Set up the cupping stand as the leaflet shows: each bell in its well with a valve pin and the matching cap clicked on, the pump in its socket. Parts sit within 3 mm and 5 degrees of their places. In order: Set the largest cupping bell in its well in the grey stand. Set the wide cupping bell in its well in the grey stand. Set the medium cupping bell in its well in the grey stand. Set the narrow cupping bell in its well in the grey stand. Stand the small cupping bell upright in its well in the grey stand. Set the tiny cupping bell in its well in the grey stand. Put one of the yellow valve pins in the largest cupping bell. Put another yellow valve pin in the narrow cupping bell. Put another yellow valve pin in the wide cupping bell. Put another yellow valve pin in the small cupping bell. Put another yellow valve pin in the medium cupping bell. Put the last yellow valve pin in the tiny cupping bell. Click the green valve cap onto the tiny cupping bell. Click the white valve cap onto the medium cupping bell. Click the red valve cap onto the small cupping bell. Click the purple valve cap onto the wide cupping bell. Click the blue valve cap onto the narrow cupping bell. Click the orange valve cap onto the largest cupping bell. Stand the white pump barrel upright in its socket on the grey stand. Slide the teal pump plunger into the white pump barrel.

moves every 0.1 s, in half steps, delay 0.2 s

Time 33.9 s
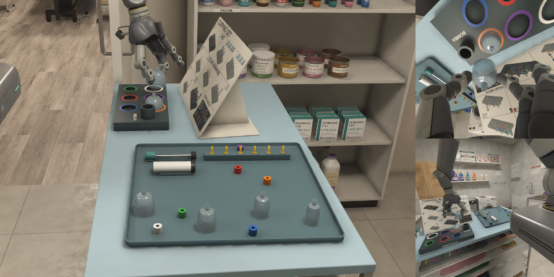C528 R464638620527595488546498589046t500463676i530595676m500533678r470601674e376517582

R485558576502508499500
R491578553500508500500
R497574528502506499500
R499558510503504501500
R500530500
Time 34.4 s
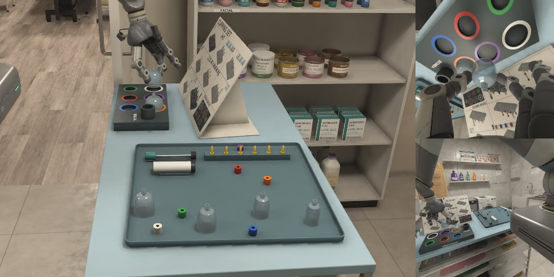C528 R459650642526595484553499585046t500463676i530595676m500533678r470601674e376535597

R501510497502500499500
hold
hold
R501504497503500501500
R501510497
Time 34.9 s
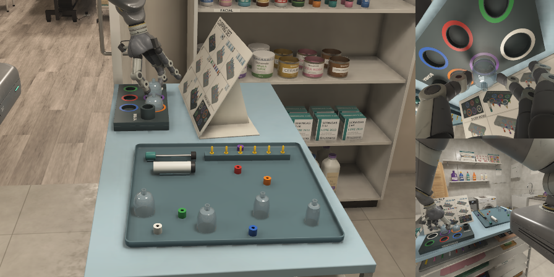C528 R459658644526595485555498583046t500463676i530595676m500533678r470601674e377540600

R499514498
R498516501
R500516500
R502516499
hold
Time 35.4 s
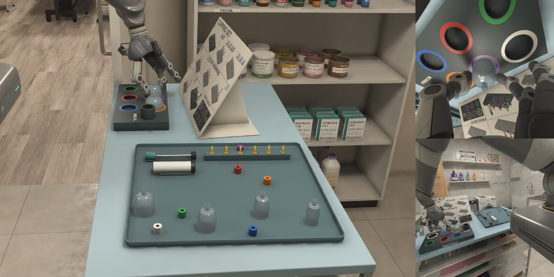C528 R459661644526596486555498583046t500463676i530595676m500533678r470601674e378540600

R499502498
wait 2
Rt500506499m500491498r500503498
R500500500t500499500m500499500r500501500
R500498500t500498500m500501500
R500494500t500497500m500502500
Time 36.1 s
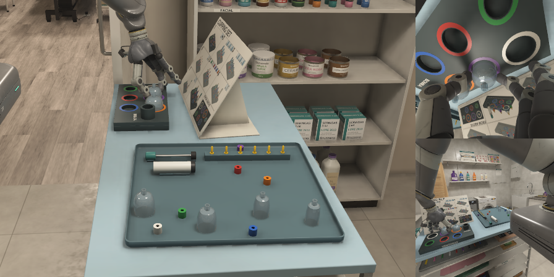C528 R459663644526596486555498583046t500464675i530595676m500533678r470601674e378541601

R499478498t500496500m500503500
R499458491t500492500i500509496m500509500r500507496
R502448463501498502500t500486500i500517491m500515500r500513491e493454474
R506448432500496504500i500517491m500514500r500511492e497438459
R507462407502496506500i500516489r500510493e505432449
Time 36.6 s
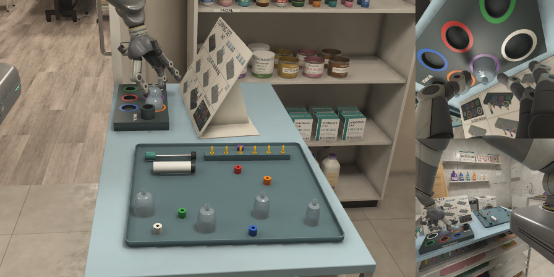C528 R459660644526596486555498583053t500460676i530595676m500536678r470602674e377538599

R507480396502496506500i500514490r500512491e513438446
R506492394502494506500i500512491r500511491e516446447
R506496394502494506500e519452448
R506498391502496506500i500503497
R507498393502496506500i500502498r500504496
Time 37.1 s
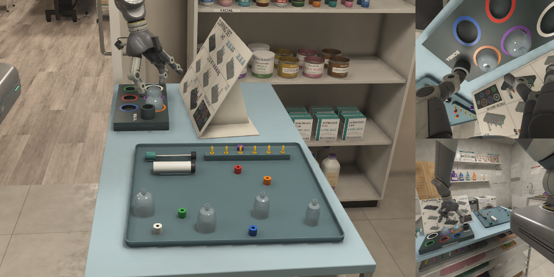C528 R460650619522597489551498586080t500447676i530621660m500551678r470620661e379521586

R507500393502496506500
R506500391502496506500
R506500391502496506500r500504496
R507498393500496504500r500503497
R506498394500494504500e522480445
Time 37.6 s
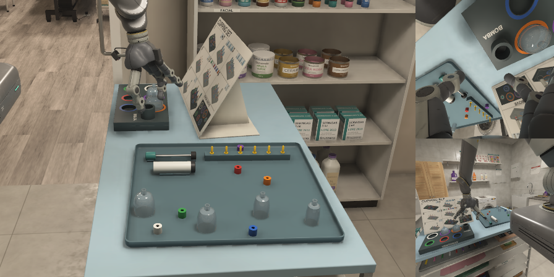C528 R462650592518598492547498588081t500447676i530624657m500551678r470622660e387510569

R505500392502494506500e524482444
R506500391502496506500r500503497
R509500392502496506500
R507500393502496506500
R507500393503496505500r500503497
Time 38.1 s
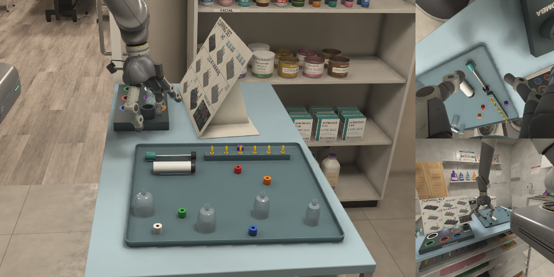C528 R464649559513599495542499591081t500447676i530624657m500551678r470620661e394504552

R507500393503496505500
R505500392502496506500r500503497
R505500392500496504500r500503497e521502455
R507500393500494504500r500506494e522504457
R507500393502496506500e525508453
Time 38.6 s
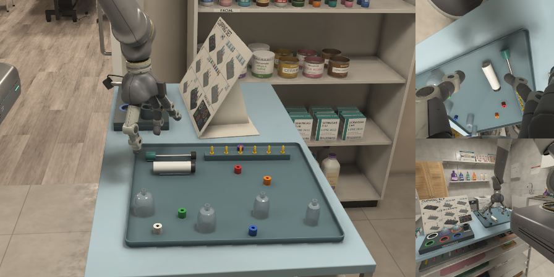C528 R466649532508600499538498593081t500447676i530624657m500551678r470618662e401502535

R507502393502496506500e526510452
R507506396502496506500e529512453
R507508403500496504500e530516454
R505514426501496502500e528516466
R500518452501498502500
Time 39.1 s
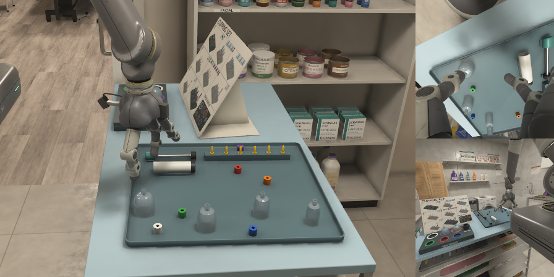C528 R468650500503600501533498594081t500447676i530624657m500551678r470619662e408504522

R500512478
R501504494
hold
hold
R499520503t500504500m500496500
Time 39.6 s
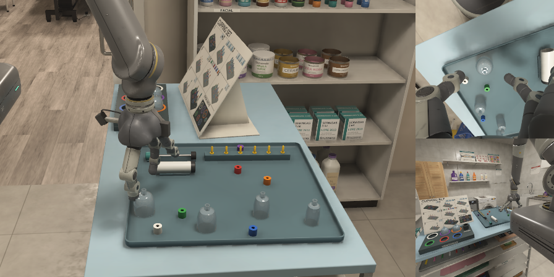C528 R468653488501600502531498595081t500447676i530624657m500551678r470619662e413507516

R499538503t500512500m500488500
R500544500m500488500
R500540500t500512500m500488500
R498534501t500512500m500488500
R500526500t500512500m500488500
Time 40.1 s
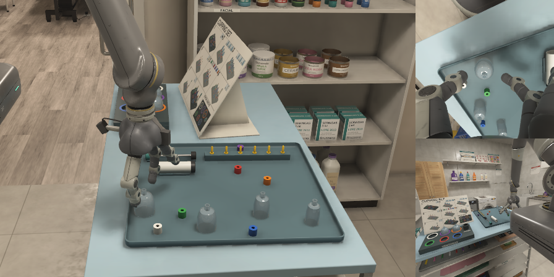C528 R468660488501600502531498595064t500455676i530624657m500543678r470619662e418510515

R502518499t500502500m500497500
R500512500t500506499i500496503m500492498r500504497
R498508501t500508498i500493506m500486496r500500499
Rt500512497i500493506m500482495r500496503
Ri500492506r500492506
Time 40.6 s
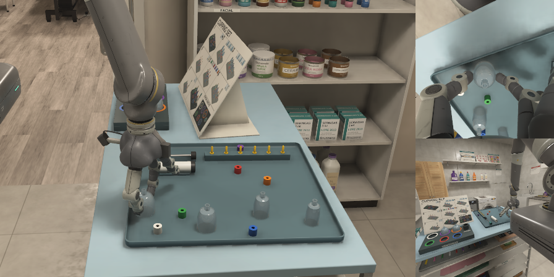C528 R468666488501600502531498595044t500465676i530624658m500532678r470619662e422514513

Ri500492506r500492506
R500500500i500492506r500492505
R499484506500498500500i500492505r500492505
R497468518500496500500i500492505r500492505
R497462547500492500500i500492505r500492505
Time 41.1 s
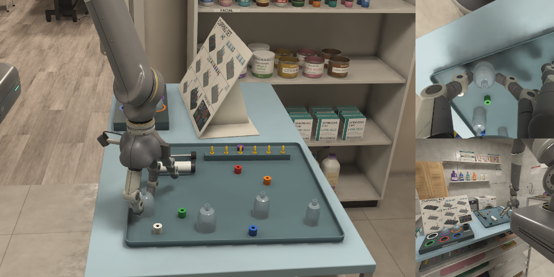C528 R468667488501600502531498595041t500466675i530612667m500530677r470611668e422514513

R495464577501488502500i500492505r500492505
R495472596500484500500i500492504r500494503
R494478601500482500500e472484553
R494482601500482500500e474488552
R495484603501482502500i500497501r500498501
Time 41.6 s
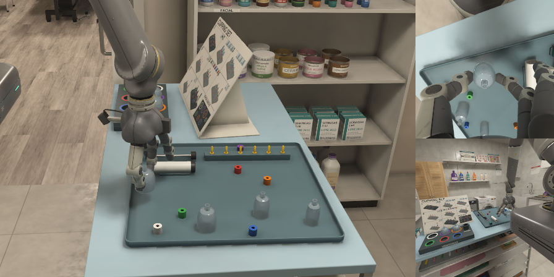C528 R467658501501600502524498597041t500466675i530602673m500530677r470601674e414507521

R493486604501482502500r500497501
R495486603500482500500
R495486603500482500500
R495484603501482502500
R493484604501482502500
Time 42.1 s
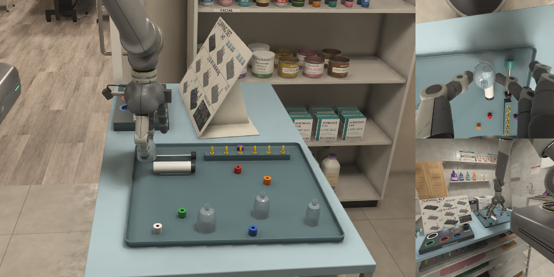C528 R465653533501600502505498600041t500466675i530595676m500530677r470595676e407504534

R495486603500482500500
R492486602500482500500e484504541
R493486604502482499500
R493486604502482499500
R494484601501482502500
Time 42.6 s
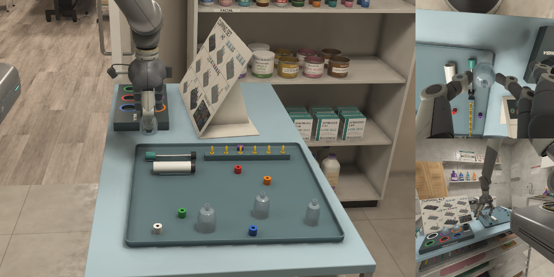C528 R464649561500600501487499599041t500466675i530595676m500530677r470595676e402505544

R495484600501482502500
R495486603502482499500
R494486601502482499500e494516542
R492484602500482500500
R493486604500482500500
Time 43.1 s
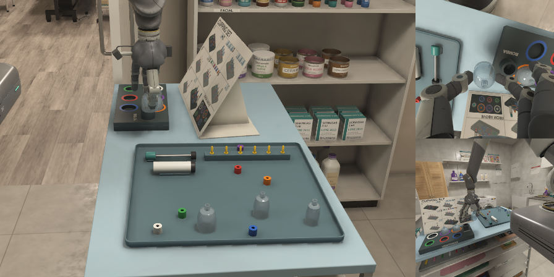C528 R462646587499600502472498596041t500466675i530595676m500530677r470595676e400507554

R495486603502482499500
R494484601502484499500
R492484602500482500500
R493486604500482500500
R495488603503482501500
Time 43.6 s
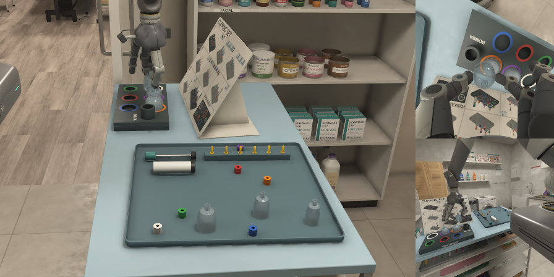C528 R460641619499600501455498589041t500466675i530595676m500530677r470595676e400513566

R494490601503482501500e504544550
R495498600502482499500e504552554
R494520599502482499500
R496540590502484499500
R497562569502484499500
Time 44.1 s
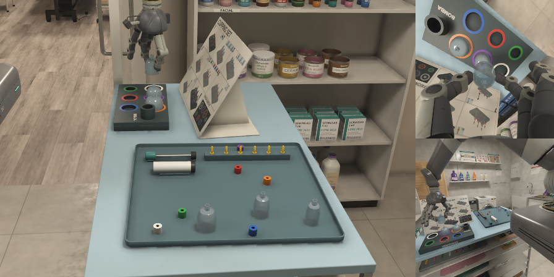C528 R458638648499600501439498580041t500466675i530595676m500530677r470595676e401526579

R496576545502484499500
R499570520502488499500
R502552506502492499500
R502526499
R501508497
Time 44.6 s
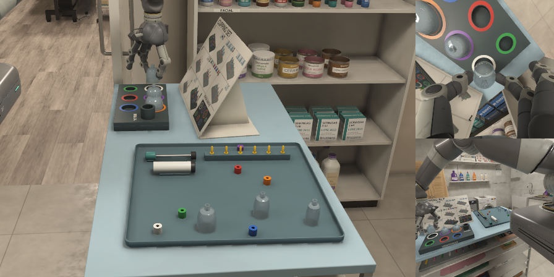C528 R457655664498600500429498570041t500466675i530595676m500530677r470595676e406544591

hold
hold
R502504499
R502510499502500499500
R501516497
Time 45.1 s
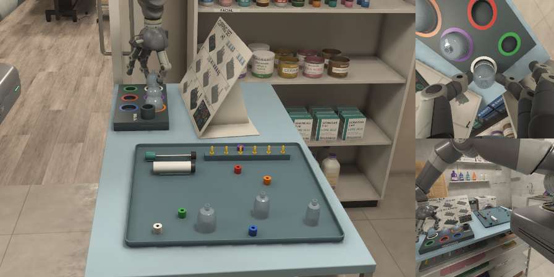C528 R457658664499600501427498569041t500466675i530595676m500530677r470595676e406545591

R501516497
R500516500
R500514500
R500510500
hold
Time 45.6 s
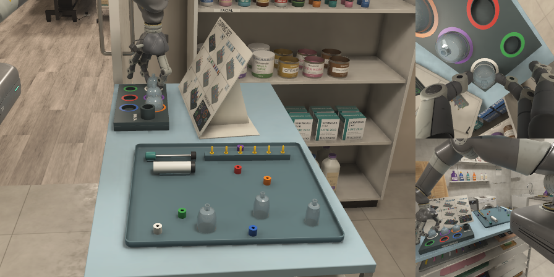C528 R457662664499600502427498569041t500466675i530595676m500530677r470595676e407547591

hold
R500500500t500506499m500492498
R500498500t500499500m500499500
R500498500t500498500m500501500
R500494500t500497500m500503500
R499476498t500497500m500504500
R501458494t500492500i500508496m500509500r500509496
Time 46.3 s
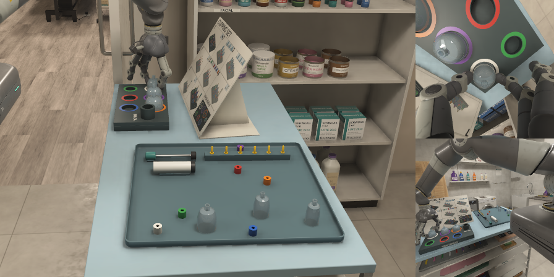C528 R457663664499600502427498569044t500464676i530595676m500531678r470595676e407547591

R505438478500502500500t500486500i500519490m500515500r500519490
R511430455498506501500i500520488r500523486
R518440429498508501500i500517489r500519487e490436459
R523462409498510501500i500511491r500510492
R523482399498510501500i500509492r500507494
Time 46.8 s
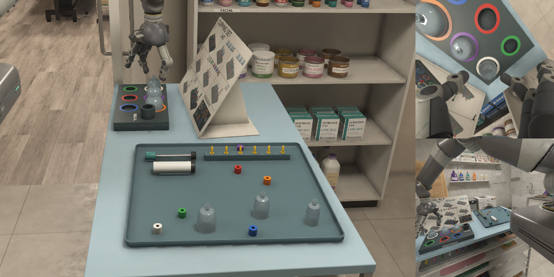C528 R458650659499600502429498570068t500453676i530611668m500545678r470611668e406538586

R525492398498508501500i500506495r500504496
R525498398500508500500
R525502398500508500500r500502498
R524502397498508501500
R526502396498510501500e505474459
